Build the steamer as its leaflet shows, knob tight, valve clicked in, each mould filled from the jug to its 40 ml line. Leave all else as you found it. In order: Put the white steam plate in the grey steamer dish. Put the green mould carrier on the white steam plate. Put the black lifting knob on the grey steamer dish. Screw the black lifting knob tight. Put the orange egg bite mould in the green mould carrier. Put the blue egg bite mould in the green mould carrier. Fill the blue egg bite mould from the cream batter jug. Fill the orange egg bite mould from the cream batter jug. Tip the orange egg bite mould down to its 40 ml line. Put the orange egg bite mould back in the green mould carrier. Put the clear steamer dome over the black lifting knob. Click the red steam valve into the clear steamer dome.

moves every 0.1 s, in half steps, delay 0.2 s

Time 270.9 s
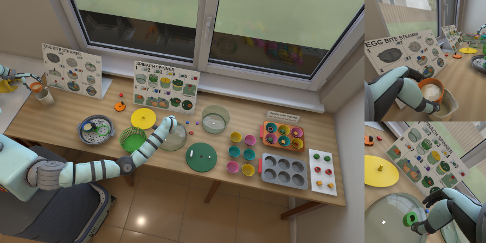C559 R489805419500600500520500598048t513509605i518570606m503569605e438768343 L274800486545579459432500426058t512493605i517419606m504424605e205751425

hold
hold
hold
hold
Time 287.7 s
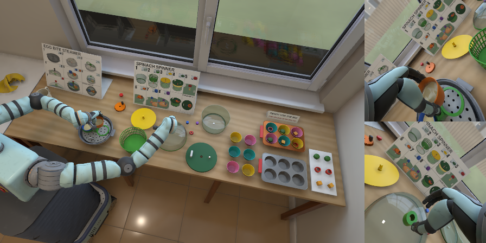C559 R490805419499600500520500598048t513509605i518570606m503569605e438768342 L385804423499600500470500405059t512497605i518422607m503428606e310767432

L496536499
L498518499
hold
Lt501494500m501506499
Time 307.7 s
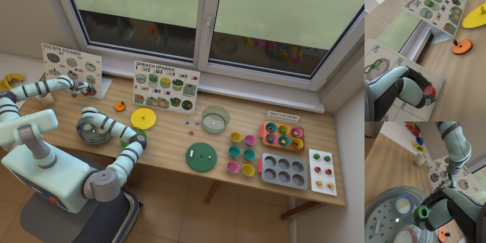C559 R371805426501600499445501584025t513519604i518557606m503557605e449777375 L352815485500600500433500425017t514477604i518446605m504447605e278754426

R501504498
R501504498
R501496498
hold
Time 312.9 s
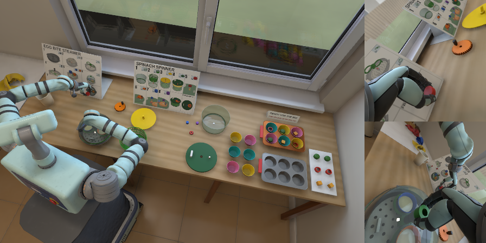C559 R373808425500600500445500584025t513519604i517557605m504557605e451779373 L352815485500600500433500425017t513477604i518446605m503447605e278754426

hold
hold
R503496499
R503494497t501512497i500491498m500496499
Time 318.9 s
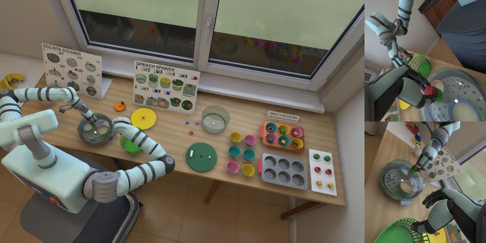C559 R415800409500600500445500584046t513510604i517569605m504569605e485774347 L373802424500600500410500544017t513477604i518446605m503447605e281753428

L501500498
hold
hold
L501502498t502479493i499515494m501506498
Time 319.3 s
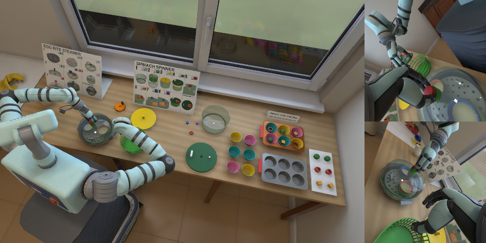C559 R415800409500600500445500584046t513510604i517569605m504569605e485774347 L373803424500600500410500544017t513477604i518447605m503447605e281754428

L499506497t503477492i499517493
L499512497t503476492i499516494
L499516497
L499518497
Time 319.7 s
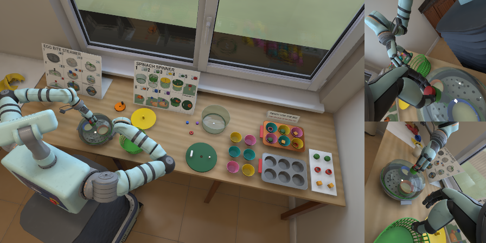C559 R415800409500600500445500584046t513510604i517569605m504569605e485774347 L373803424500600500410500544017t513477604i518447605m504447605e281754428

L498520499
L498522499
L498524499
hold
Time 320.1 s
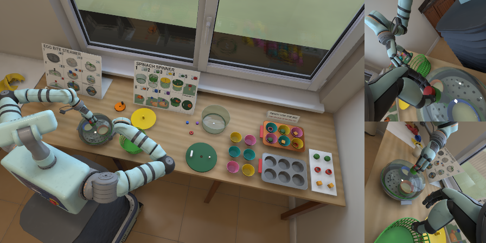C559 R415800409500600500445500584046t513510604i517569605m504569605e485774347 L373803424501600501410500544017t513478604i517448605m504447604e281754428

Lt502475491i500514496m500506498
hold
hold
hold
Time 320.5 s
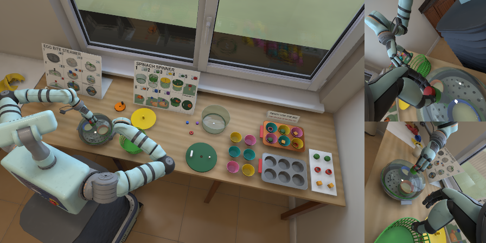C559 R415800409500600500445500584046t513510604i517569605m504569605e485775347 L373803424501600500410501544017t513478605i518448604m504448604e281754428

hold
L500496500
L501494498t502480495i499510497m500504499
Lt501494499i499504498m500502499
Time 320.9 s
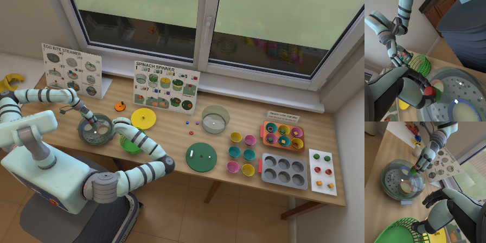C559 R415800409500600500445500584046t513510604i517569605m504569605e485775347 L373803424501600500410501544017t513478604i519449604m504448604e281754428

Lt500501500i499500499m500500499
R499496496 Lt500502499i500500499m500499499
Lt500502500i500499500m500499500
Lt500502500i500498500m500498500
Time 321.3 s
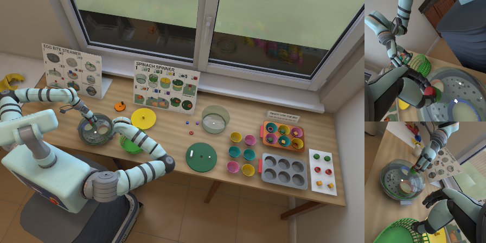C559 R415800409500600500445500584046t513510604i517569605m504569605e485774347 L373803424500600500410500544020t513480605i519447605m503447604e282754428

Lt500505500i500494500m500494500
Lt500507500i500490501m500489501
Lt500505500i499491501
Lt500502500i499494500
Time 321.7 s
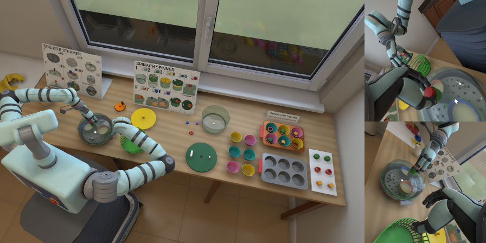C559 R415800409500600500445500584046t513510604i517569605m504569605e485774347 L373803424500600500410500544025t513483605i519444605m503444604e282754428

hold
Lm500499500
Li500499500m500499500
hold
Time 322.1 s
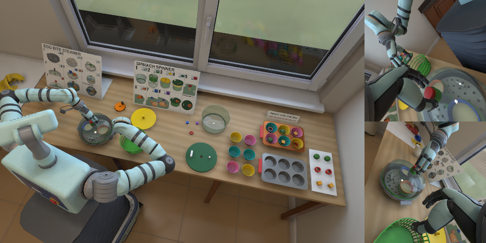C559 R415800409500600500445500584046t513510604i517569605m504569605e485774347 L373803424500600500410500544039t512487605i518435605m503435605e282754428

hold
L500476500
L497456508
L492460535500492500500
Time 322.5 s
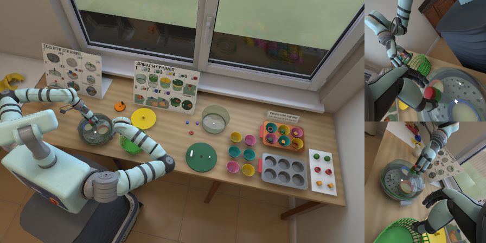C559 R415800409500600500445500584046t513510604i517569605m504569605e485774347 L373802424500600500410500544040t512487605i518435605m503434605e282753428

L488476566500484500500t500502500i500497500m500497500
L487488582499480502500t500508500i500492500m500492500
L485496588499478502500t500513500i500487500m500487500
L485498590500478500500t500517500i500484500m500484500
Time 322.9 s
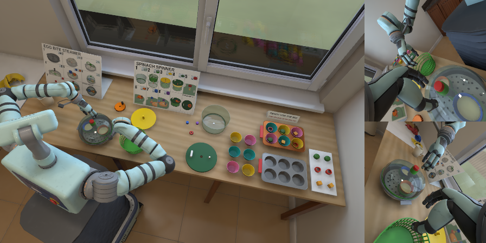C559 R415800409500600500445500584046t513510604i517569605m504569605e485774347 L372796432500600500408500539041t512488605i518434605m503434605e281749428

L483498589502478501500t500517498i500485499m500484499
L484496585502480501500i500490498
L486496578502482501500i500495499m500494500
L490498560502486501500
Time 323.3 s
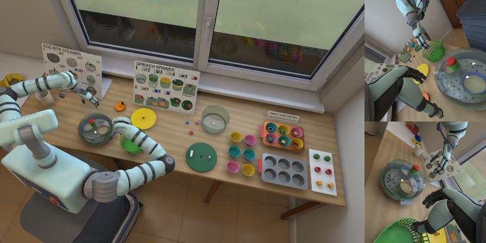C559 R415800409500600500445500584046t513510604i517569605m504569605e485774347 L368795455499600499402500521080t512507604i518414605m503414605e282749429

L492498542502490501500
L496498520502494501500
hold
L501496498
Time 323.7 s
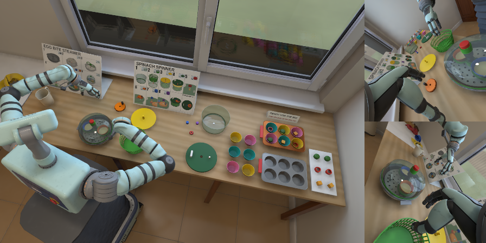C559 R415800409500600500445500584046t513510604i517569605m504569605e485774347 L366795467499600499401500513080t512511603i518410604m503410605e284750430

hold
hold
hold
hold
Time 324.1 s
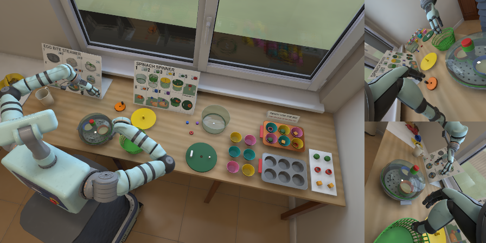C559 R415800409500600500445500584046t513510604i517569605m504569605e485774347 L366795468499600499401499512080t512511603i518410604m503410605e285750430

hold
hold
hold
hold
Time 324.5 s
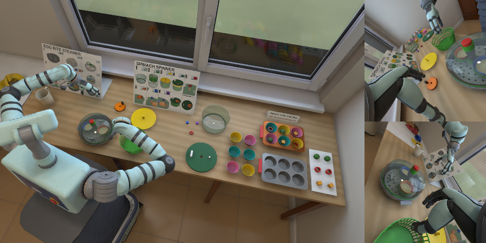C559 R415800409500600500445500584046t513510604i517569605m504569605e485774347 L366795468499600500401499512080t512511603i518410604m503410605e285750430

hold
hold
hold
hold
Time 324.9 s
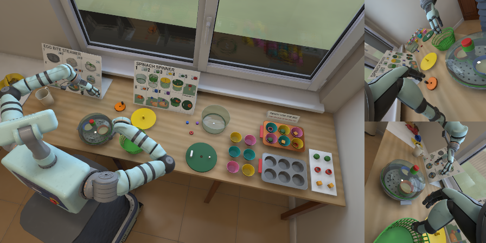C559 R415800409500600500445500584046t513510604i517569605m504569605e485774347 L366795468499600500401499512080t512511603i518410604m503410605e285750430

hold
hold
hold
hold
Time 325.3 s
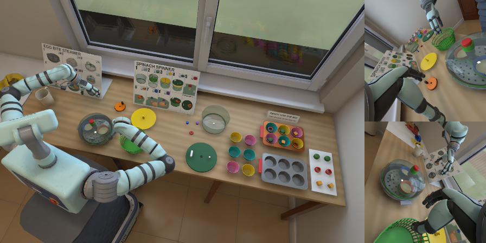C559 R415800409500600500445500584046t513510604i517569605m504569605e485774347 L366795468499600500401499512080t512511603i518410604m503410605e285750430

done
